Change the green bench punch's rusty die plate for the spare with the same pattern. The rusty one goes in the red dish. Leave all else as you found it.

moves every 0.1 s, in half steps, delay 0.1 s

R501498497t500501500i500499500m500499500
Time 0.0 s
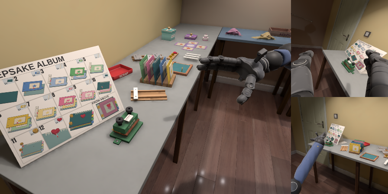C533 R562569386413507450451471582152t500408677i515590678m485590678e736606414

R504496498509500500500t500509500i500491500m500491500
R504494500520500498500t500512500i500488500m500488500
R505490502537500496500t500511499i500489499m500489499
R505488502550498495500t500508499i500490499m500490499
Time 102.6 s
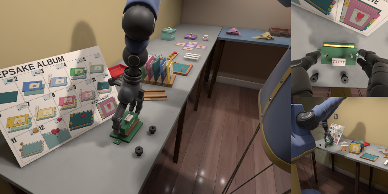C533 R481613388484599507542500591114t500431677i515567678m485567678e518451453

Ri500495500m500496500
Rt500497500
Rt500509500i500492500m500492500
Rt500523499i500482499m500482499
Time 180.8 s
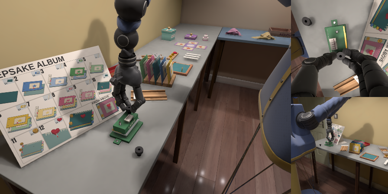C533 R484605396500600500425500566015t500481676i515518677m485519678e527452470

R499502498501602502500i500499500m500495498
R499500498501602502500t500505499
R499500498500602500500m500496499e498534522
R499502498500602500500
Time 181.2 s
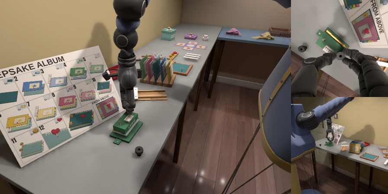C533 R484605395500600500477500597016t500481677i515518677m485519678e526458475

R499500498503602501500t500504498i500500499
R501502497503602501500t500503499i500501500m500497499e497532520
R502502499500600500500t500502499
R502500499500600500500t500503499i500499500m500496499
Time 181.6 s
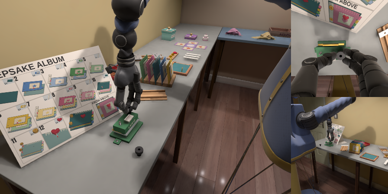C533 R483605396500600500556500583016t500481677i515519677m485520678e525464478

R502500499500602500500t500506498i500497499m500494498e500530516
R502500499503602501500t500507497m500493498
R502500499503602501500i500497499
R502500499500600500500e501532518
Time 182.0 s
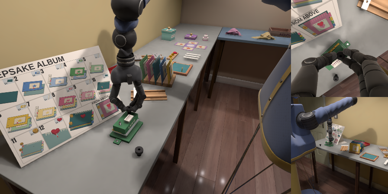C533 R483605396500600500597500526016t500481676i515519677m485519678e526469481

R504500498500600500500t500508497i500496499
R504500498500600500500t500509497m500492498
R503500496500600500500t500510497i500496499e500530513
R503500496500600500500
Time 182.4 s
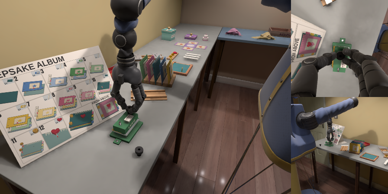C533 R483605397500600500589500455015t500481676i515518677m485518677e526475485

R503500496502602499500t500509497m500493498
R503500496502602499500t500508497i500498500m500495498e500528512
R503500496501602502500t500507498i500499500
R504500495501600502500t500506498m500496499
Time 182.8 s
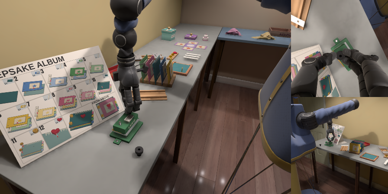C533 R483605397501600500537500407015t500481676i515518677m485518678e526480487

R504500495500602500500i500499500e500526509
R502500495500600500500t500505498m500497499
R502500495500602500500i500501500
R502500495500600500500e500530509
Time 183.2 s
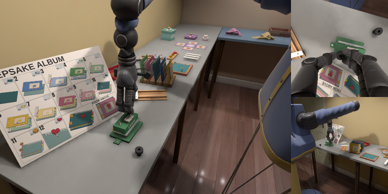C533 R484605397500600500467500406016t500480677i515518677m485518678e526484489

R502498495500600500500
R502498495501600502500t500508498i500499500m500496499e500522504
R502500495501598502500t500506498e500508500
R502498495500588500500t500501500i500499500m500499500e501496497
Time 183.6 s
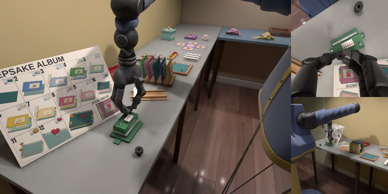C533 R484605397500600500413500451016t500480677i515519677m485518678e526489490

R500498496500564500500t500498500i500501500m500501500
R500498496500510500500t500497500i500503500m500502500
R501496497500456500500t500496500i500504500m500503500
R502494499500422500500m500504500e503484501
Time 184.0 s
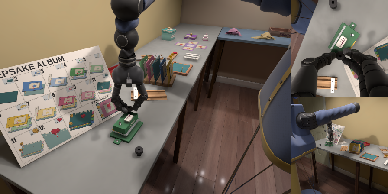C533 R484605396500600500401500490019t500478677i515520677m485519678e526489489

R500494500500406500500
R500494500500400500500m500502500e503476496
R499498498500400500500t500499500i500501500
R499496498500400500500m500501500e503480496
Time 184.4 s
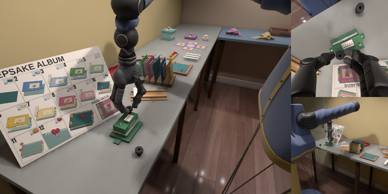C533 R484604396500600500420500440025t500475677i515523678m485523678e526484489

R499498498499402498500i500501500
R499496498499402498500e502474492
R499498498500400500500
R498496496500398500500
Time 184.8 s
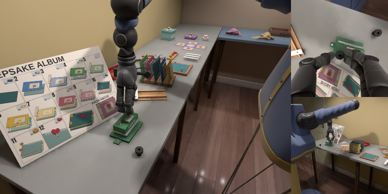C533 R484604397501600500488500401027t500474677i515524678m485524678e526480487

R499498498500400500500
R499498498500400500500e501478493
R500498496500400500500i500501500
R500496496500400500500e500472487
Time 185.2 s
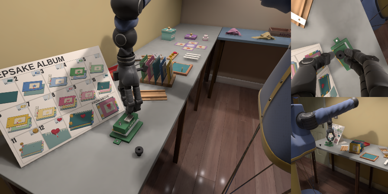C533 R483604397500600500557500418027t500474677i515524678m485524678e526475485

R500498496500400500500
R500498496500400500500
R500498496500400500500e500476488
R500496496500400500500
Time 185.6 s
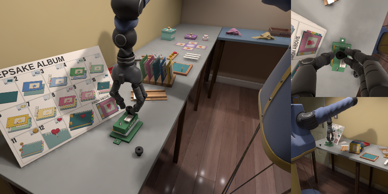C533 R483604396500600500595500467027t500474677i515525678m485524678e526469482

R503496496499400498500
R503496496499402498500e502476487
R503498496500400500500
R502498495498402501500
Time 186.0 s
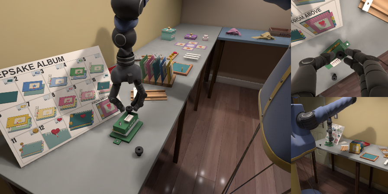C533 R483604396501600500588499547028t500474677i515525678m485524678e526463478

R503498496500400500500e502472483
R504496498500400500500
R504496495500400500500
R504496498499400498500e503476485
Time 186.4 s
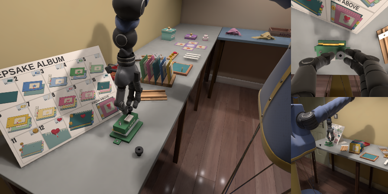C533 R483604396500600500536500593028t500474677i515525678m485524678e526457474

R504498498499400498500
R502498499500402500500
R504498498500400500500e501476481
R504498498499400498500
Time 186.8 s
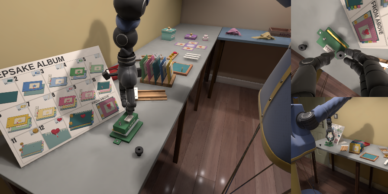C533 R484604395500600500474500597028t500474677i515525678m485524678e527452470

R502498499499404498500t500506499i500496500m500495500e502476478
R502502499500414500500
R502500499500434500500i500496500
R502498499500464500500t500501500i500500501m500499500
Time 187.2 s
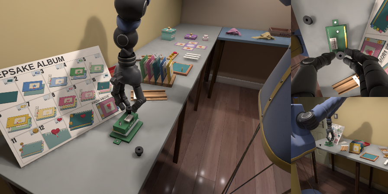C533 R484604396500600500414500551021t500478676i515522678m485521678e527446465

Rt500509497i500494498m500493498
Rt500518493i500488496m500486495
Rt500519491i500486494m500485494
R501498497500508500500t500514495i500491497m500489496
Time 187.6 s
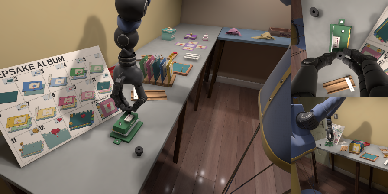C533 R484604396500600500407500537016t500481676i515519677m485519678e527445465

R499498498500534500500t500512496i500493498m500490497
R498498496500560500500t500509497i500495499m500492498e497518515
R498498496501582502500
R498498496501594502500
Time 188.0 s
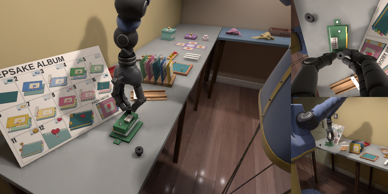C533 R484604396500600500418501557015t500481676i515518677m485519678e527447466

R498500496501600502500
R498500496500600500500e496530523
R499498498500600500500t500508498i500497499m500493498
R499500498503598501500t500507498m500494498
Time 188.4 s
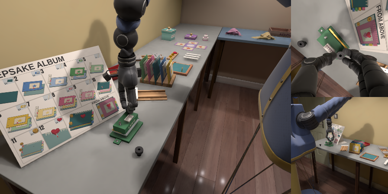C533 R484604395500600500465500594015t500481676i515518677m485519678e526453471

R499500498503600501500t500506498i500498499
R501500497500600500500t500506498i500499499m500496498e498530517
R499500498500600500500t500505498
R500498500503598501500
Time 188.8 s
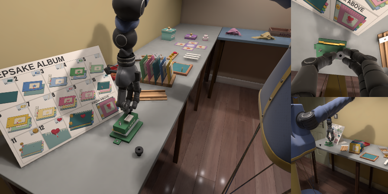C533 R483604396500600500544500590016t500481676i515519677m485519678e526459475

R502498499503600501500t500506498i500497499m500494498
R502498499501600502500t500509497i500495499m500492498e499532519
R502500499500598500500t500510496m500491497
R502498499500600500500e500530516
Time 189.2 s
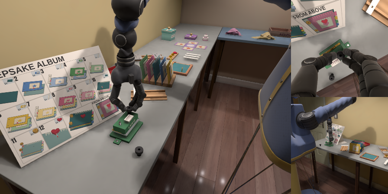C533 R483604396500600500592500539016t500481676i515519677m485519678e526465479

R502498499502600499500t500509497m500492498
R504498498502600499500t500508497m500493498
R504500498500600500500i500496499m500494498e501526515
R503500496501600502500t500507497i500498499m500495498
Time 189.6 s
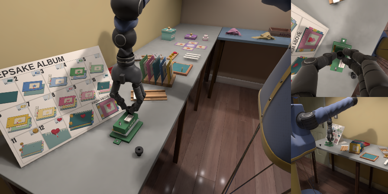C533 R483604397500600500595500468015t500481676i515518677m485518678e526471483

R503498496501600502500t500506498
R503500496500600500500
R503498496500600500500t500507498e500528513
R503498496502600499500t500508497
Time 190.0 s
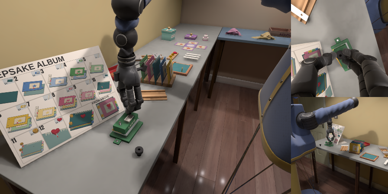C533 R483604397500600500550500413016t500480676i515518677m485518678e526476486

R503498496500602500500i500497499m500494498
R503498496500598500500e501524511
R503498496500600500500
R503498494501602502500t500509497
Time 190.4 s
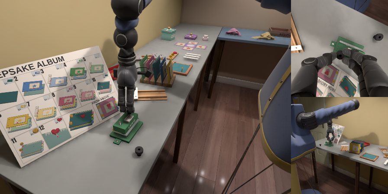C533 R484604397500600500481500402015t500480676i515518677m485518678e526481488

R502500495501600502500e499526507
R502498495500600500500
R502498495500600500500
R502500495500596500500t500505498i500498499m500496499e500512504
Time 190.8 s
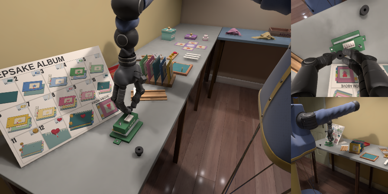C533 R484604397500600500421500439015t500481676i515518677m485518678e526485489

R502498495500584500500t500501500i500499500m500499500e500498500
R500498496500554500500t500499500i500501500m500501500
R500498496500498500500t500497500i500503500m500502500
R501496497500448500500t500496500i500504500m500504500e502490499
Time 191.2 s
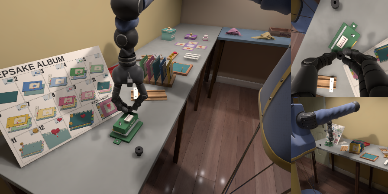C533 R484604396500600500401500489017t500480677i515519677m485519678e526486489

R499494498500418500500i500504500m500504500
R499494498500402500500i500502500e503472494
R500496500500400500500t500499500m500502500
R500496500500400500500t500499500i500501501
